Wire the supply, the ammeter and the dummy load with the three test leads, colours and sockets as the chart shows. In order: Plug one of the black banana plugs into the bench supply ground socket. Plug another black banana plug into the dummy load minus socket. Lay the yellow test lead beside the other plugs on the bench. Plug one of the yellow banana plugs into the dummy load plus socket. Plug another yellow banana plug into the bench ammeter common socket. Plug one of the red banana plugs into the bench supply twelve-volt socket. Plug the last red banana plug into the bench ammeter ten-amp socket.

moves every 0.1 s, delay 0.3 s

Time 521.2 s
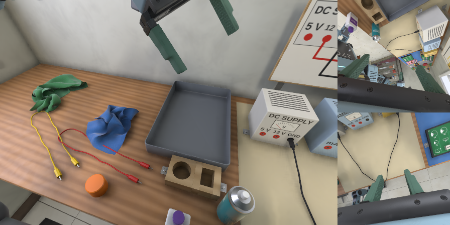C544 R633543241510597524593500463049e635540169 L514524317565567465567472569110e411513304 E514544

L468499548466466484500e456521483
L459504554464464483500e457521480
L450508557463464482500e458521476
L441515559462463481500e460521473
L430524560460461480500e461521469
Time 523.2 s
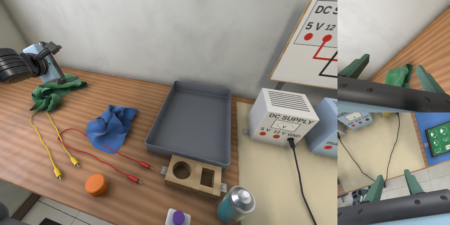C544 R633543241510597524593500463049e635540169 L397570391500546589546579459110e365537274 E514544

L489510485483478490500
L490510482483479490500
L489509480483480490500
L488506478484480491500
L486504476485481491500
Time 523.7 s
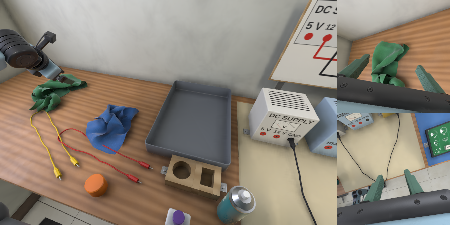C544 R633543241510597524593500463049e635540169 L389577385480573565578552465110e369534280 E514544

L482503474485481490500
L476501473486482489500
L473499474487483489500
L472498476489485489500
L474497478492487489500
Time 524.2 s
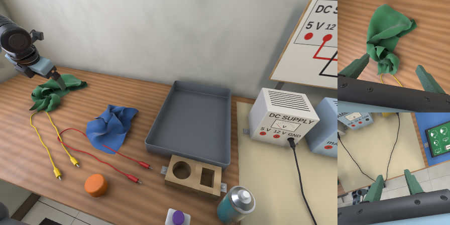C544 R633543241510597524593500463049e635540169 L381579372478592533595528485110e370533281 E514544

L476498480494489491500
L479498484495491492500
L483498487496493493500
L486499489497494495500
L490499492498496496500
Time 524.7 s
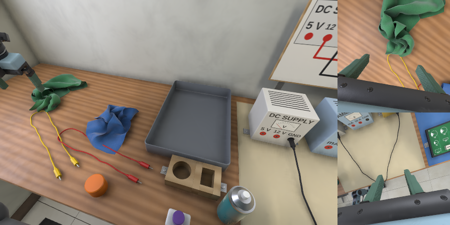C544 R633543241510597524593500463049e635540169 L368578360491599513599508507110e367534277 E514544

L493499494499498497500
hold
L499500499500499500500
hold
hold
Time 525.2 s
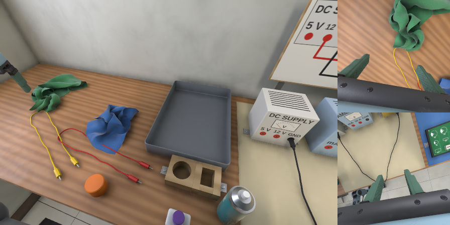C544 R633543241510597524593500463049e635540169 L362578355499600509599500514110e365535274 E514544

L501504500500500500491
L501509500500499500468
L501515500500498500500
L502520499500497500463
L502523499500497500500
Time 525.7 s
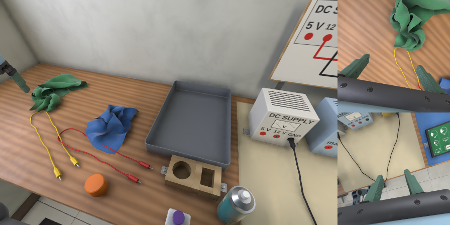C544 R633543241510597524593500463049e635540169 L362579355499600509599500515097e365535274 E514544

L502524499500497500467
L503525499500497500500
L502525499500497500483
L502525500500498500500
L501525500500499500500
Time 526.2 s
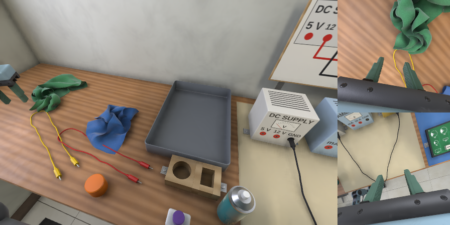C544 R633543241510597524593500463049e635540169 L363590355498600509598500520032e364538273 E514544

L501523500
L500519500
L500512500
L500506500
hold
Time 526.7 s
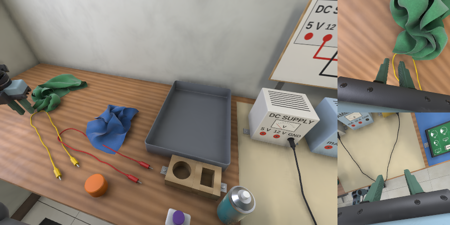C544 R633543241510597524593500463049e635540169 L364603354498600508597500523022e364541274 E514544

hold
hold
L500501500
L500503500
hold
hold
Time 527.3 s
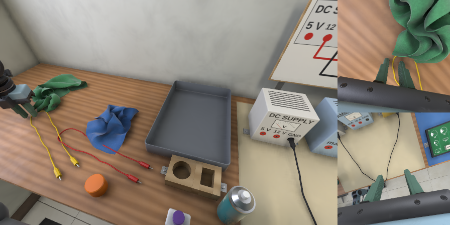C544 R633543241510597524593500463049e635540169 L364605355498600509597500523022e364542274 E514544

hold
L500501500
L500503500
hold
hold
hold
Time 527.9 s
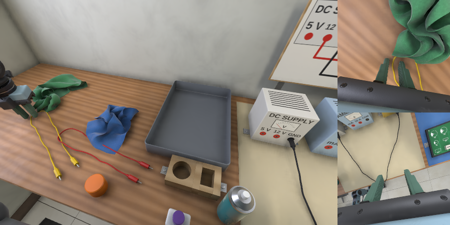C544 R633543241510597524593500463049e635540169 L364607354498600508597500523022e364542274 E514544

L500502500
L500503500
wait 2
L499502500500500500496
L499501500
L498501500500499500496
hold
L499501500500500501496
hold
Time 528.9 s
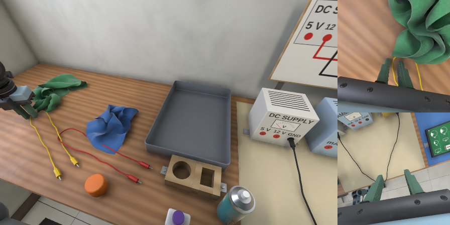C544 R633543241510597524593500463049e635540169 L364607354498600509597500523014e364542274 E514544

L499501500500500500497
hold
L499501500500500500497
hold
hold
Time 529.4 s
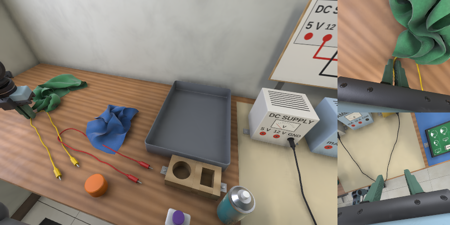C544 R633543241510597524593500463049e635540169 L363607355498600509597500524006e364542274 E514544

hold
L499498500
L499495499500500500506
L501489499
L502482498502501501500
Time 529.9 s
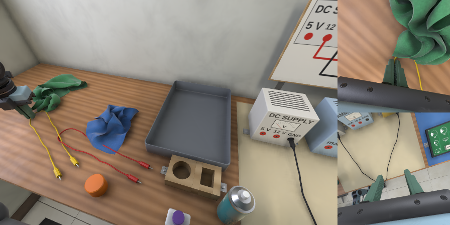C544 R633543241510597524593500463049e635540169 L363607354498600509597500524003e364542274 E514544

L504474498504502501500
L505467496505502501500
L506459496507502502500
L508454495509503502500
L510449495511504502500
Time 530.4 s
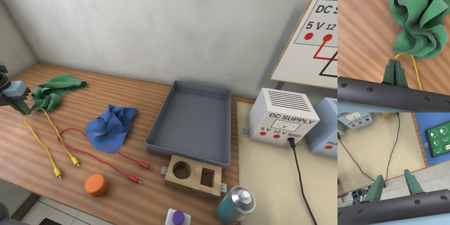C544 R633543241510597524593500463049e635540169 L364598353497599513598500522003e362540269 E514544

L511447496513504502500
L512445496514504502500
L512446496513504502500
L513446496513505501500
L513446497513505501500
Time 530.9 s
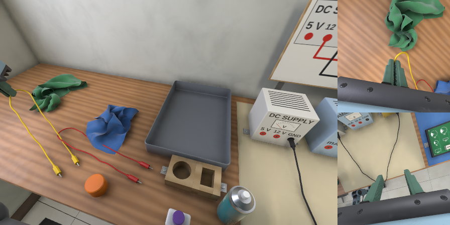C544 R633543241510597524593500463049e635540169 L369571351494594532599500516003e358539260 E514544

L513447497514505501500
L513448498514505501500
L513448499514505501500
L514448499513505500500
L514449499513505500500
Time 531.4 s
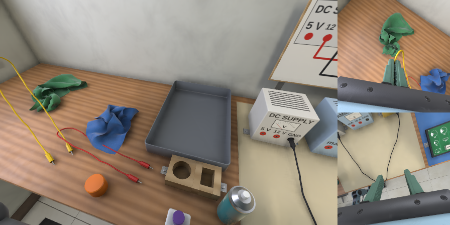C544 R633543241510597524593500463049e635540169 L376542349496583555600500507003e357537258 E514544

L513449499513505500500
L513449499514505500500
L513449499514505499500
L512453499512505499500
L511459499511504499500
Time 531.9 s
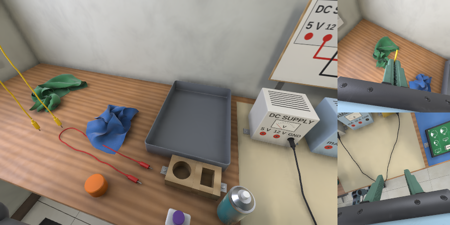C544 R633543241510597524593500463049e635540169 L383514348501567574600501498003e359533262 E514544

L509467499509503499500
L507473499507503499500
L505481499505502499500
L503489500503501500500
L501494500
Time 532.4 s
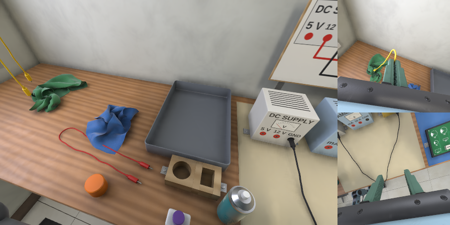C544 R633543241510597524593500463049e635540169 L389492348508551586600500490003e361528266 E514544

L500498500501500500500
hold
hold
hold
hold
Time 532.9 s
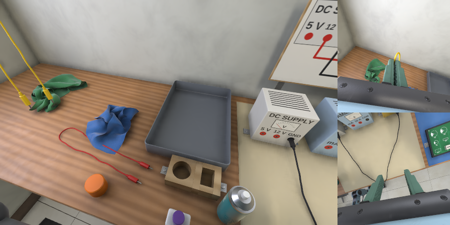C544 R633543241510597524593500463049e635540169 L390488348510547588599500489003e362527267 E514544

hold
hold
hold
hold
hold
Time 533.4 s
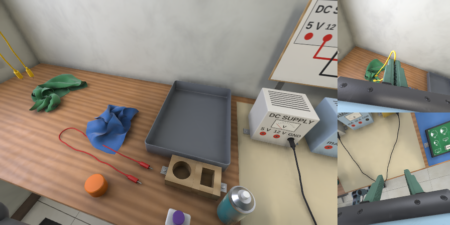C544 R633543241510597524593500463049e635540169 L390488348510547588599500489003e362528267 E514544

hold
hold
hold
hold
hold
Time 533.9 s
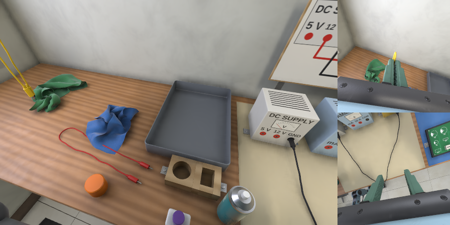C544 R633543241510597524593500463049e635540169 L390488348510547588599500489003e362528267 E514544

hold
hold
hold
hold
hold
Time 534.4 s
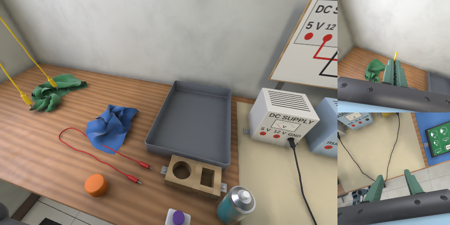C544 R633543241510597524593500463049e635540169 L390488348510547588599500489003e362528267 E514544

hold
hold
hold
hold
hold
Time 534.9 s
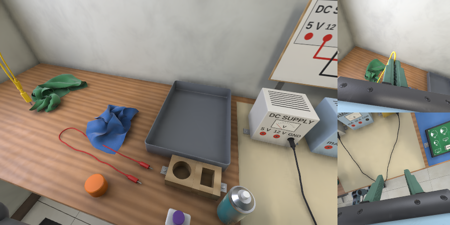C544 R633543241510597524593500463049e635540169 L390488348510547588599500489003e362528267 E514544

hold
hold
hold
hold
hold
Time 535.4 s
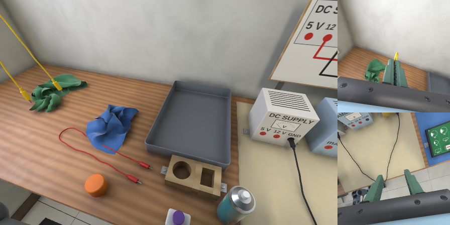C544 R633543241510597524593500463049e635540169 L390488348510547588599500489003e362528267 E514544

hold
hold
hold
hold
hold
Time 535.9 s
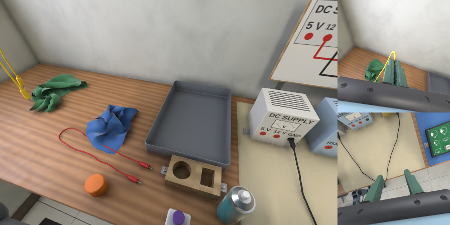C544 R633543241510597524593500463049e635540169 L390488348510547588599500489003e362528267 E514544

hold
hold
hold
B500498500
B500495500
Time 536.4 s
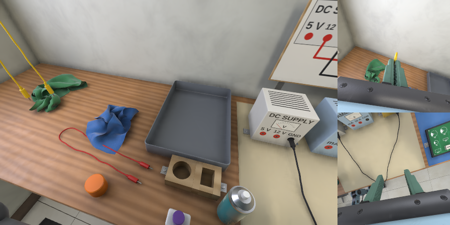C544 R633543241510597524593500463049e635540169 L390488348510547588599500489003e362528267 E514544

B499491499
B499488499
B500485498
B500483498
L501500501 B500480498
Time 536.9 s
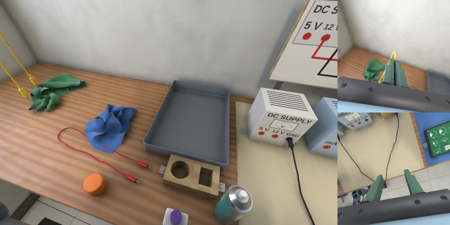C544 R633543241510597524593500463049e636540168 L390488348510547588599500489003e363527267 E514544

B499477498
B499474497
B499472497
B499470497
B499468497
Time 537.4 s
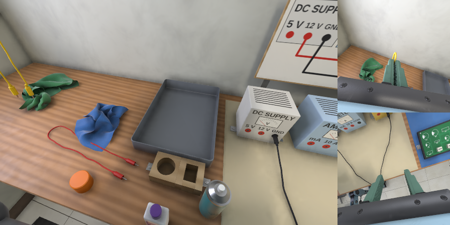C544 R633543241510597524593500463049e637540168 L390488348510547588599500489003e364527267 E514544

B499467497
B499465497
B499463496
B499462496
B499461496
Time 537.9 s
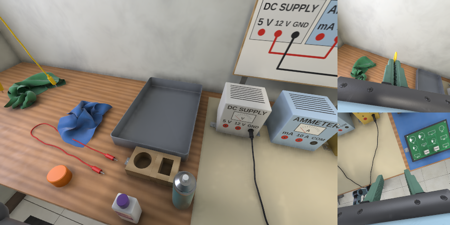C544 R633543241510597524593500463049e637540168 L390488348510547588599500489003e364527267 E514544

B499461496
B499461496
B499460496
B499460496
B499460496
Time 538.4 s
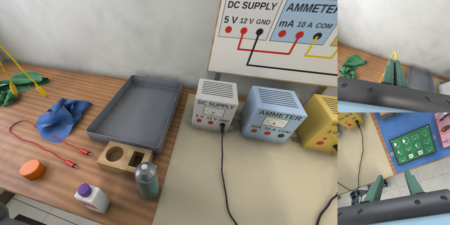C544 R633543241510597524593500463049e637540168 L390488348510547588599500489003e364527267 E514544

B499461496
B499462496
B499463496
B499464497
B499466497
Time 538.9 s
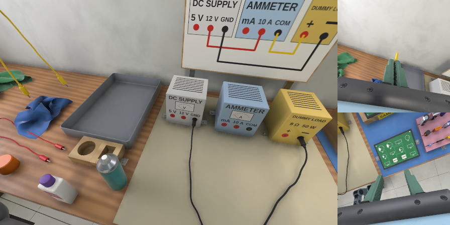C544 R633543241510597524593500463049e637540168 L390488348510547588599500489003e364527267 E514544

B499467497
B499469497
B499471497
B500474497
B500476497
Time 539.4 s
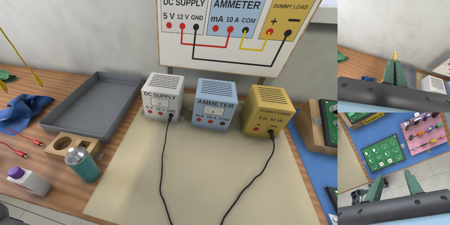C544 R633543241510597524593500463049e637540168 L390488348510547588599500489003e364527267 E514544

B500479498
B499481498
B499484499
B500487499
B500491499
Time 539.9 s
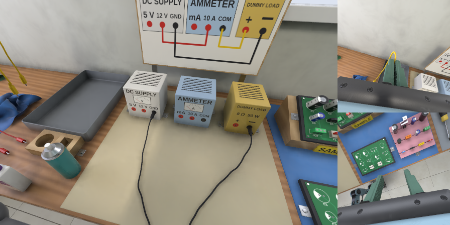C544 R633543241510597524593500463049e636540168 L390488348510547588599500489003e363527267 E514544

B500494499
B500497500
hold
hold
hold
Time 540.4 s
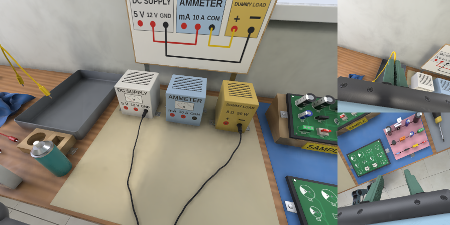C544 R633543241510597524593500463049e635540169 L390488348509547588599500489003e362527267 E514544

hold
hold
hold
hold
hold
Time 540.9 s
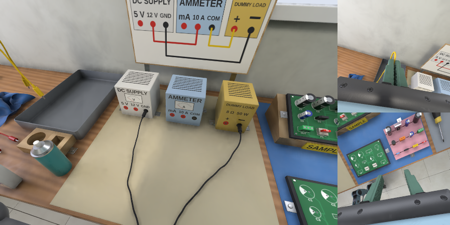C544 R633543241510597524593500463049e635540169 L390488348510547588599500489003e362527267 E514544

hold
hold
hold
hold
hold
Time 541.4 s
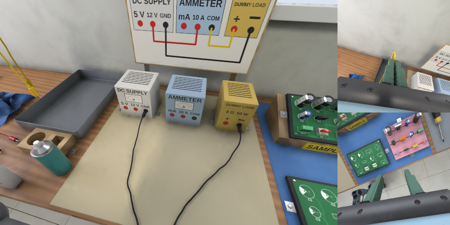C544 R633543241510597524593500463049e635540169 L390488348510547588599500489003e362527267 E514544

hold
hold
hold
hold
hold
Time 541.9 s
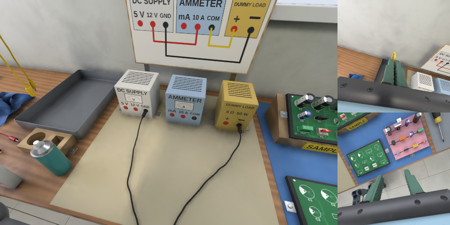C544 R633543241510597524593500463049e635540169 L390488348510547588599500489003e362527267 E514544

hold
hold
hold
hold
hold
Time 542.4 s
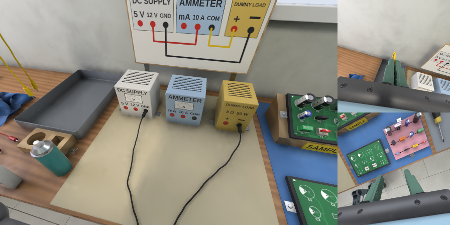C544 R633543241510597524593500463049e635540169 L390488348510547588599500489003e362527267 E514544

hold
hold
hold
hold
hold
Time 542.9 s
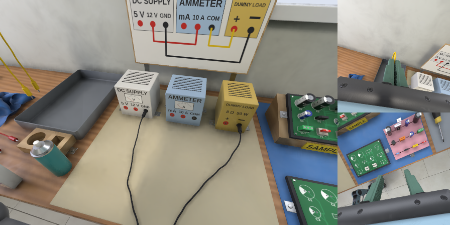C544 R633543241510597524593500463049e635540169 L390488348510547588599500489003e362527267 E514544

hold
hold
hold
hold
hold
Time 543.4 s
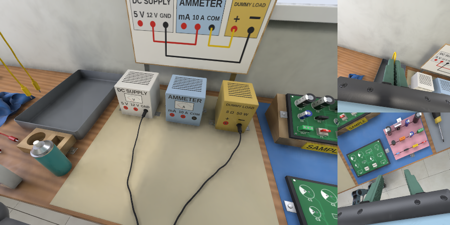C544 R633543241510597524593500463049e635540169 L390488348510547588599500489003e362527267 E514544

hold
hold
hold
hold
hold
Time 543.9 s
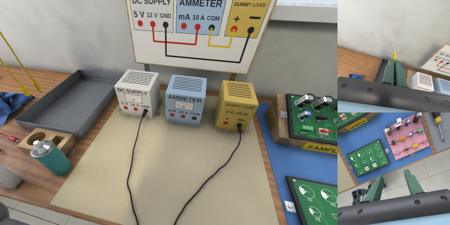C544 R633543241510597524593500463049e635540169 L390488348510547588599500489003e362527267 E514544

L503500499500501500500
L506500499500502500500
L510501498500504500500
L514501497500505500500
L519501497500507500500
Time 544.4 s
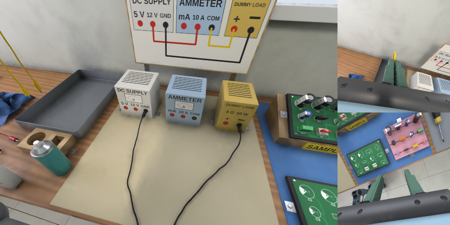C544 R633543241510597524593500463049e635540169 L391488348511547588599500488003e362527267 E514544

L523501496500508500500
L527502495500510500500
L532502494499512500500
L536502493499513500500
L540502492500514500500
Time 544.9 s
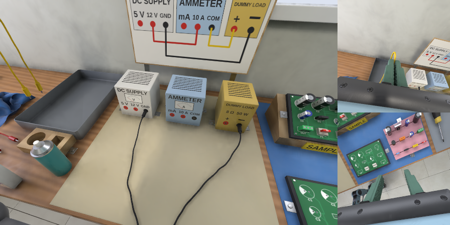C544 R633543241510597524593500463049e635540169 L402489346522547585597500475003e363528268 E514544

L545503490500516500500e504498506
L548504489499517500500e505496507
L551505488499517500500
L554506487499517500500
L555508487500517500500
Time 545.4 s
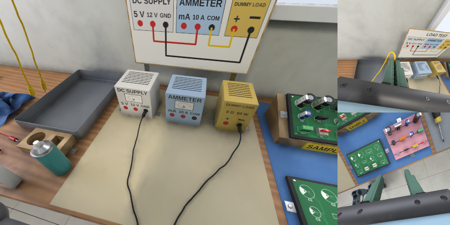C544 R633543241510597524593500463049e635540169 L424490341544548576586500450003e365526272 E514544

L556509486500516500500
L555510486499514500500e513496516
L554511486499513500500e515493516
L553512485500512500500
L553514485500511501500
